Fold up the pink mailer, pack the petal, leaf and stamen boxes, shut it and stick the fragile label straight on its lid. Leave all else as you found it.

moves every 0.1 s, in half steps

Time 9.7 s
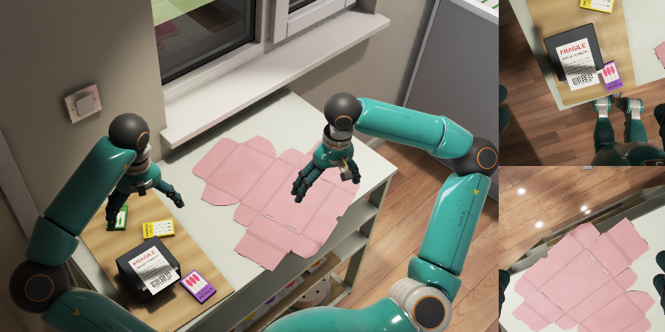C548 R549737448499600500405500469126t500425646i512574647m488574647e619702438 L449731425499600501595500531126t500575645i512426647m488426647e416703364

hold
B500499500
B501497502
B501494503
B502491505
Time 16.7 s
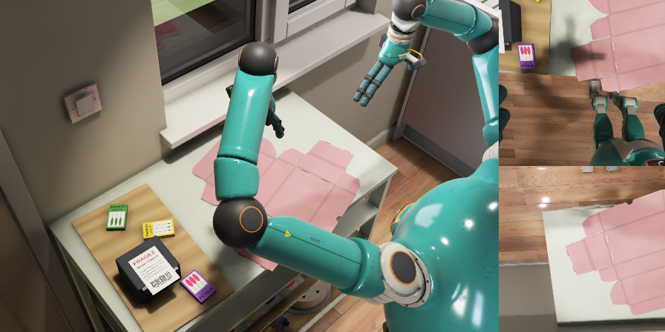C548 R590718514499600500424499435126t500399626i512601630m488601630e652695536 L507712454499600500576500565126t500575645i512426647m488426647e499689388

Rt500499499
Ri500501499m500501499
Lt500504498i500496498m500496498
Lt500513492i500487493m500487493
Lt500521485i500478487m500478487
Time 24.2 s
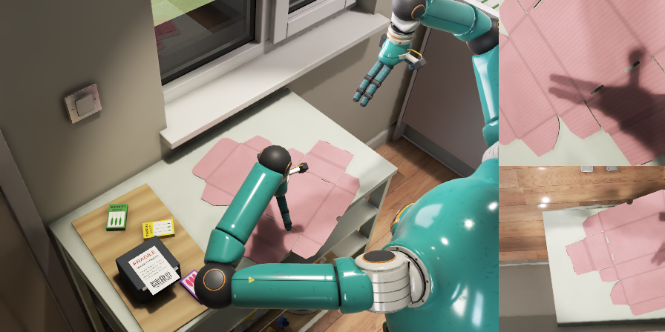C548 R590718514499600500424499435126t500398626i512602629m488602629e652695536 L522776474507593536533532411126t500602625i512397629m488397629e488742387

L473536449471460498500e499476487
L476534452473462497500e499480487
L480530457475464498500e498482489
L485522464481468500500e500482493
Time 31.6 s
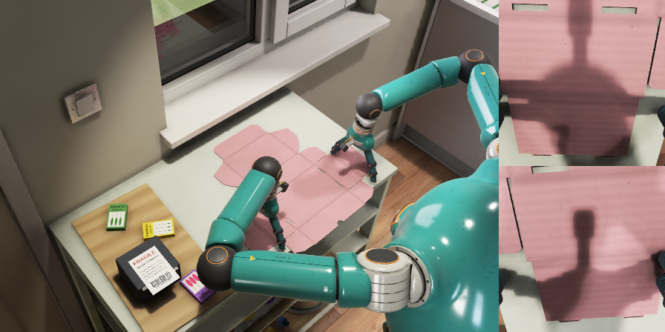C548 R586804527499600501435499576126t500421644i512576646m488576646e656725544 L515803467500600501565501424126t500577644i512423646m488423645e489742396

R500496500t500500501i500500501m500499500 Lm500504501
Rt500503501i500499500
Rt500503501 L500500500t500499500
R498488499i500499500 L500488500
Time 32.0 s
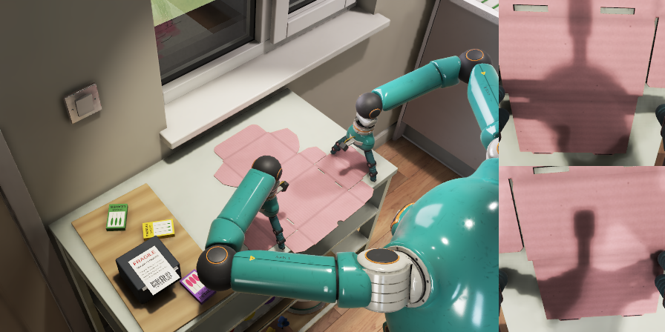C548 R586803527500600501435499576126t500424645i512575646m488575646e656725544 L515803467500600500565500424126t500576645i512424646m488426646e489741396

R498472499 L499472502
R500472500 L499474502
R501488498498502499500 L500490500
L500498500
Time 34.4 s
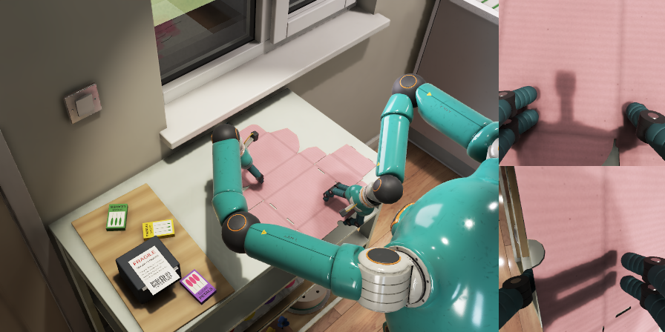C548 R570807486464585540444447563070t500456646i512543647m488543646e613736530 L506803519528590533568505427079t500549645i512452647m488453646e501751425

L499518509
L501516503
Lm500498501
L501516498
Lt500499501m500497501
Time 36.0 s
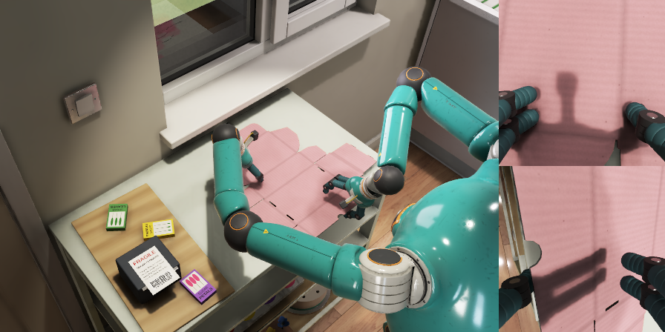C548 R568797487464585539444447563072t500454646i512543647m488543646e615729532 L506803520527590533568506427079t500548646i512452647m488453647e502752426

R479428525
R472422532t500504500
R465420539 Lm500495500
R459418550t500506500
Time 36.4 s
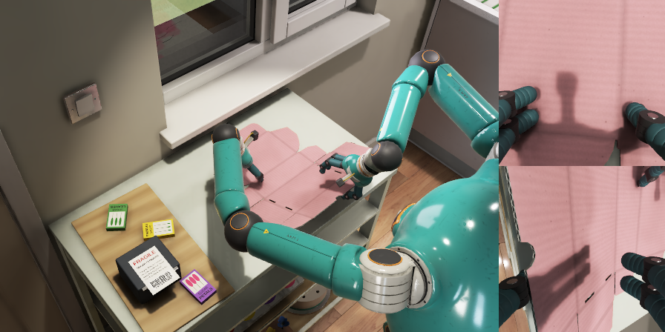C548 R564780492465585539443447563073t500453645i512543647m488543646e620717533 L506803520527590534569506427079t500548645i512452647m488453647e502752427

R452420557t500506500e533450504 Lm500495500
R446426563t500506500e526456500 Lt500502501e499506497
R440436568t500505500 Lm500494501
R436446573t500505500
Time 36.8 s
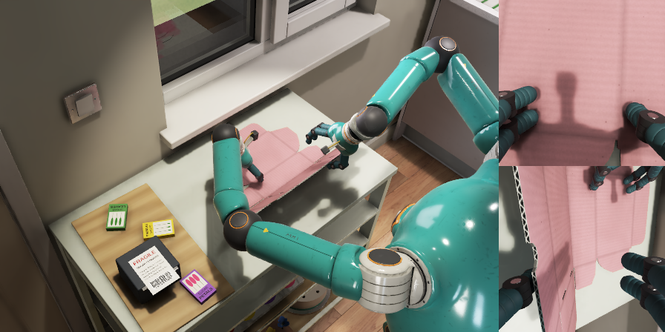C548 R553764504465585539443447563069t500456645i512543647m488543646e626708534 L506803520528590533568506427079t500549645i512452647m488453646e501751427

R434460577t500504500
R430472579t500503500
R433486576t500502500e483504494
R439496570t500501500e481504493
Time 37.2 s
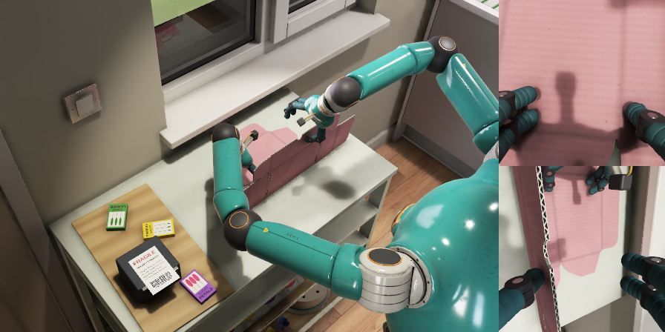C548 R539757521465585539443448564068t500458645i512543647m488543646e624708533 L506803520528590533568506427079t500549646i512452647m488453646e501751427

R442504565502500501500e478512493 Lm500493501
R448508559t500501500e478514493 Lt500502501
R469508537t500501500
R492502509
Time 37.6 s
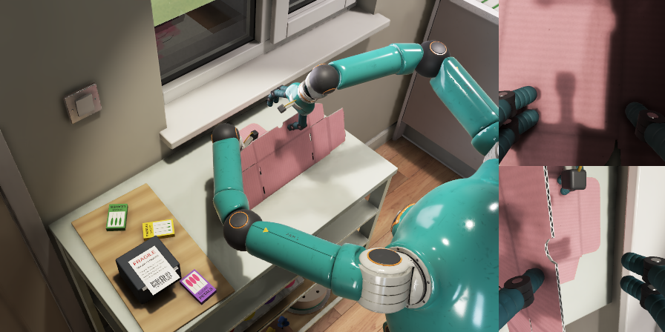C548 R529757532465585539443447563069t500457646i512543647m488543646e620710532 L506803520527590533568506427079t500549646i512452647m488453647e501751427

R526498471t500501500 Lm500492501
R552494441 Lt500503500
R563500428t500500499e528484508
R565512428t500499500e523484505
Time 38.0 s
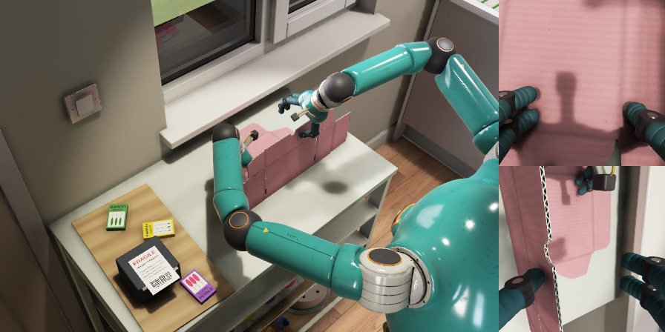C548 R538756521464584540444446563068t500458645i512543647m488543646e624708533 L506803520527590533568506427079t500549646i512452647m488453647e501751426

R564524430e516494505 Lm500491500
R563532428t500499500e507502504
R560542432t500499500e497506501
R552546441e491508499 Lt500503500m500491500
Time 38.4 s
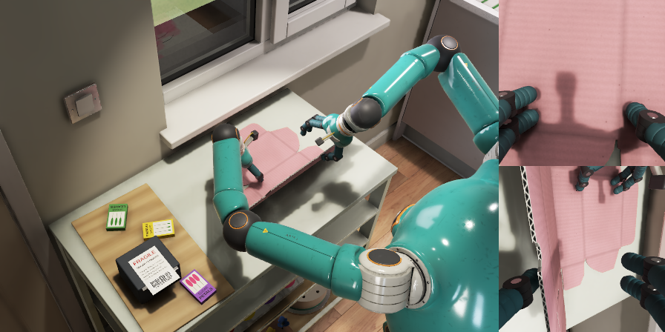C548 R553763505464584540444446563069t500456645i512543647m488543646e626707534 L506803520527590533568506427079t500549646i512452647m488453647e501751426

R532532466
hold
R499504502 Lm500492500
hold
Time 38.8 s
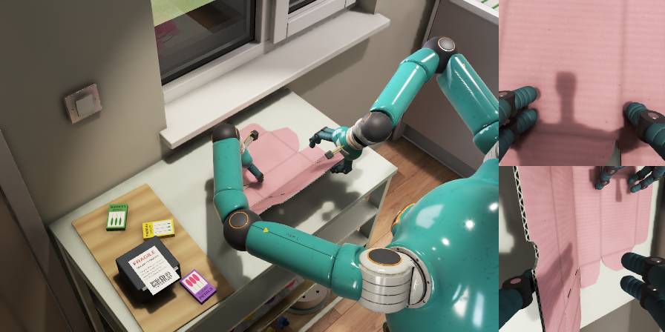C548 R557767500464584540444447563070t500456645i512543647m488543646e625708534 L506803520527590533568506427080t500549645i512452647m488451647e501751427

hold
hold
Lm500493500
R495504504
hold
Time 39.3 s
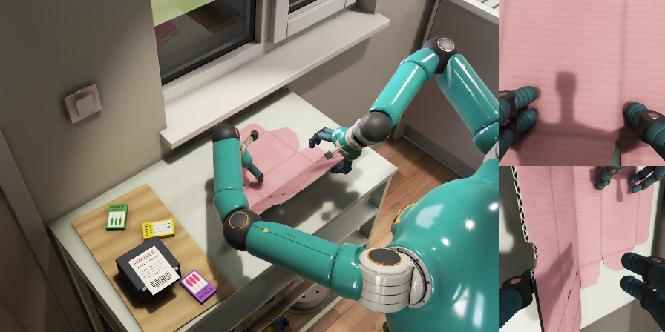C548 R557767500465585540444447563070t500456645i512543647m488543646e625709534 L506803520527590533568506427080t500549645i512452647m488451646e501751427

hold
hold
R515520488 L504500486498512506500t500513500i500491500m500484499
R532538476498500499500 L510470473499526513500t500523499i500483500m500473497
R537542469497500498500 L512444470504530517500t500523498i500482500m500481498
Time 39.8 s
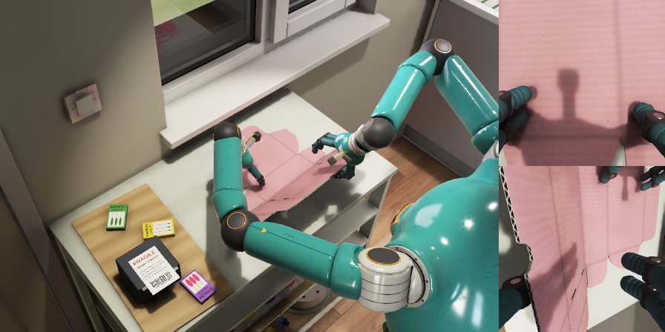C548 R560772498465585539443447564070t500456645i512543647m488543646e624711534 L507801517526592530561508421102t500560646i512444647m488437646e500749425

R537542464496500500500 L513434468504530517500t500513499m500494500
R537544464494500498500 L513452468500532514500t500503500
R534546465493502496500 L514468471499532513500t500498501m500504502
R529548466492502495500e480530494 L516478472500532512500t500496501i500499500
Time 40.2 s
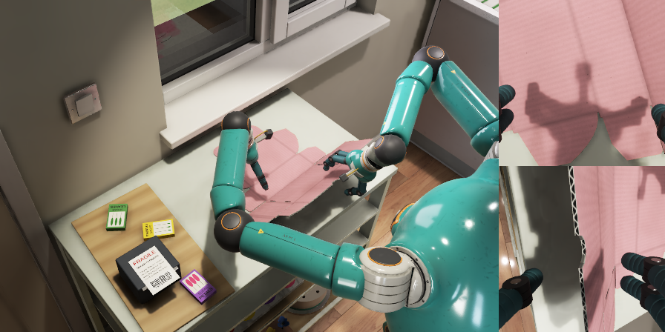C548 R568781490466587536443451566070t500456645i512543647m488543646e621717534 L510789510521594526539516409123t500572645i512433647m488430646e496743421

R526550467492502495500e484530499 L515482469500532512500
R525554469490502494500e485536497 L516484468497532512500m500501500
R522558474491502492500e483542494 L518488469497530512500
R518560479492502495500e489546498 L518492471499530513500
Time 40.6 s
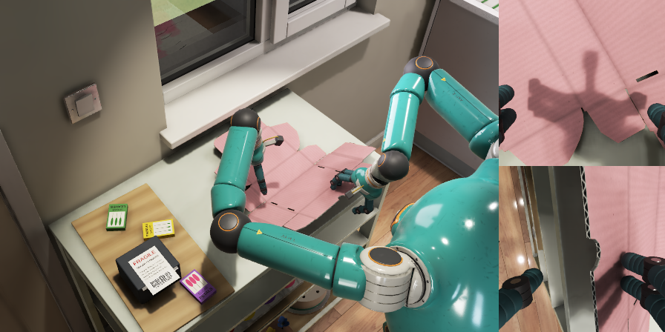C548 R574793483471591531442458570070t500456645i512543647m488543646e617724533 L514786503517596520515518403120t500569645i512432647m488432647e495740418

R514562483491502499500e499550502 L518496471499532513500
R513564487491500499500e505552503 L517502473496532509500
R512560489493498500500e508550503 L517506478496532507500
R507538493494498501500e508530503 L517512478495532508500
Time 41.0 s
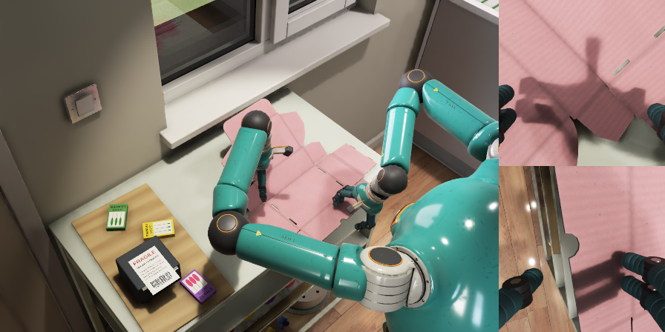C548 R577807480472593525442463572070t500456645i512543647m488543646e618736533 L517786497513598514489516402120t500569646i512432647m488432647e494739416

L517512480496534509500
L517516480497534508500
L518518479496532507500
L518518479495532508500
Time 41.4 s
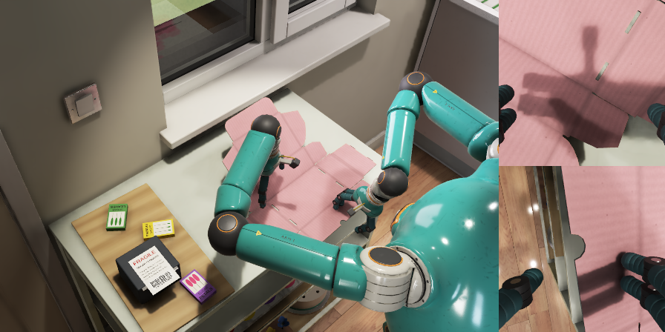C548 R577808480472593524441463572070t500456645i512543647m488543646e618736534 L521789493509599509463512408120t500569646i512432647m488432646e494739416

L517518480495532508500
L515522484495532508500e501498503
L512530484496530507500
L511532486496530507500
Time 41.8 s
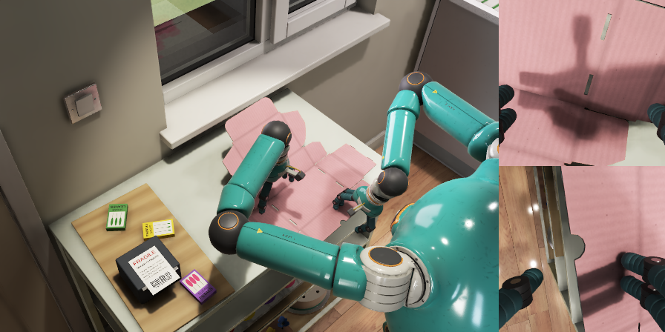C548 R577808480472593524441463572070t500456645i512543647m488543646e618737534 L525794489504600504442505419120t500569646i512432647m488432646e494740417

L513534487495530508500
L511534490496526507500
L510534492495520504500
L506536494498512503500
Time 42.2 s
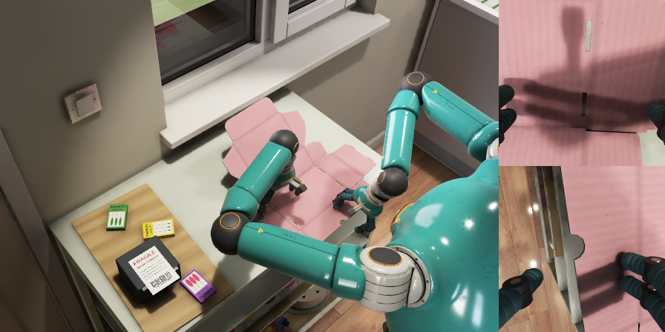C548 R577808480472593524441463572070t500456645i512543647m488543646e618736534 L527801486500600499426499432120t500569646i512432647m488432646e495743419

L504536498
L500522500
hold
Lm500502501
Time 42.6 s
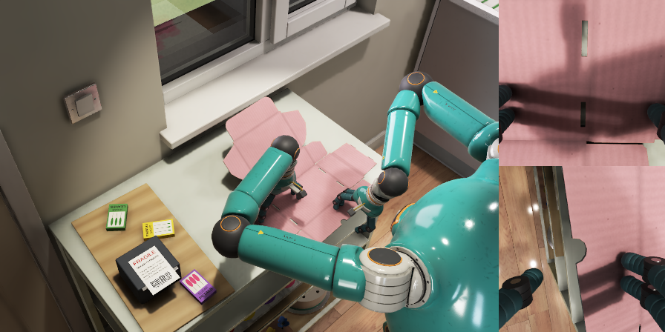C548 R577808480472593524441463572070t500456645i512543647m488543646e618737534 L527805486500600501425500434121t500569645i512430646m488431646e495745418

Li500502501
Li500503501
Lm500503501
hold
R500498500 Li500504501
hold
Lm500503501
hold
Li500504501
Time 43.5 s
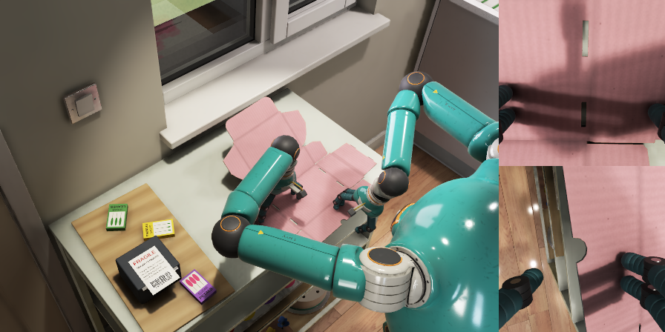C548 R577808480472593524442463572070t500456645i512543647m488543646e618736534 L527805487500600501425500434121t500569645i512431646m488431646e495745418

R493500507506498502500 L499518497m500504501
R482500521516496505500 L499528497m500504502
R473500530521494509500 L498534496i500504502
R472502537522494510500 Lt500498501i500504502
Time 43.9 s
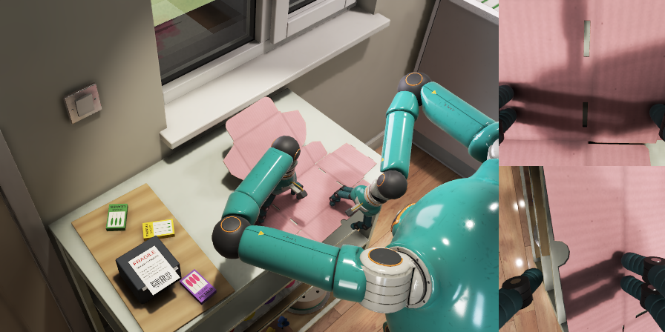C548 R574807483467589532441454567070t500456645i512543647m488543646e616736533 L528805487500600502425501434122t500571645i512432646m488432646e495745418

R477488533515496510500
R486460522501498506500e517462511 Lt500497501
R489444517490500505500
R484442525481500507500
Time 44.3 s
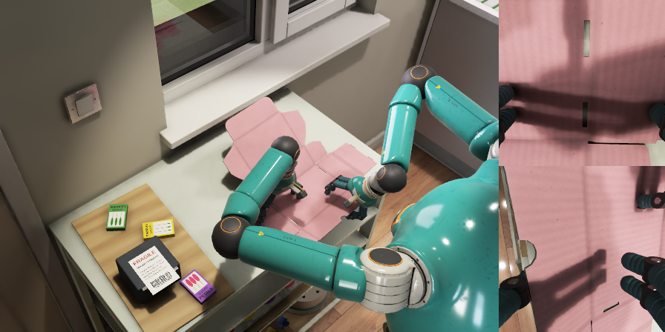C548 R570800488462586534443449564073t500453645i512543647m488543646e620730535 L528805487500600502425501434122t500571645i512432647m488432647e495745418

R477448535472498506500t500504500 Lt500496502
R471458541466496504500
R466472545463494502500t500506500 Lm500503501
R464484546462492500500 Lt500495502
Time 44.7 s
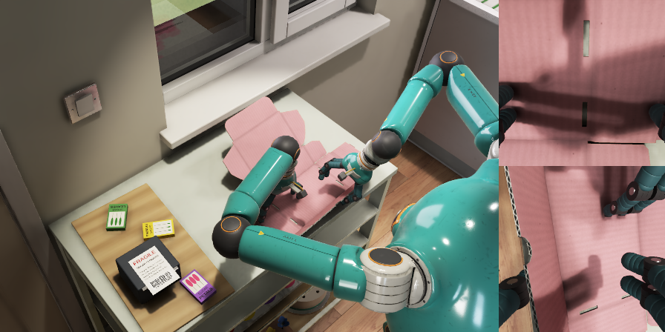C548 R565792495459590513442463573073t500452645i512543647m488543646e638724541 L528805487500600502426501433121t500570645i512432647m488432647e495745418

R461494546462492497500t500507500
R458504547462490497500t500508500
R465506539471492498500e515508503
R479502522486498500500t500509500e504500500 Lt500495502i500505502
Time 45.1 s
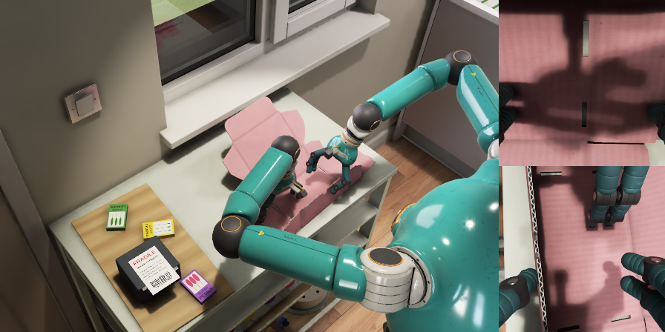C548 R558793503462591486436485575073t500453645i512543647m488543646e646725543 L528805487500600502426501433121t500570645i512431646m488432647e495745418

Rt500509500
R494498506499500502500t500509500 Lm500504501
Rt500509500 Lt500494501
Li500506501
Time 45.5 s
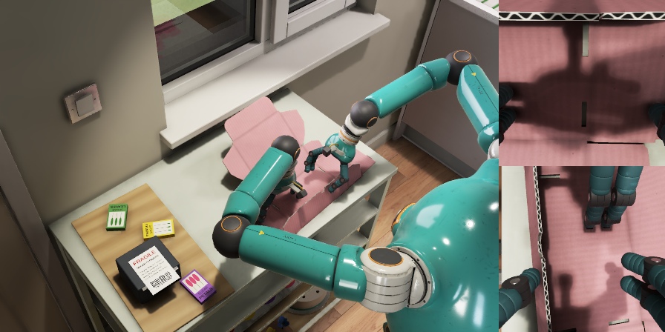C548 R557793503461591485436486575071t500455646i512543647m488543646e646725543 L527805487499600502426501433121t500570646i512431646m488431646e496745418

Rt500509499
Lt500494502i500507502
R508498503t500502500i500495500m500495500 L499534494m500505502
R538496496495500504500t500499500
